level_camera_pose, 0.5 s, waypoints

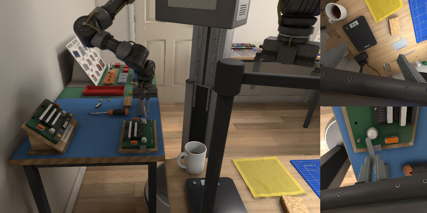R -63 523 950, 0 100 0, -99 0 -15, 8. L 298 226 526, 0 100 0, 81 0 -59, 110. Camera 590, 1 47 88, 100 -2 0
R484631488500600500401500485008 L575557381500600500581500441110

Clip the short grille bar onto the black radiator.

R482632459500600500400500494000
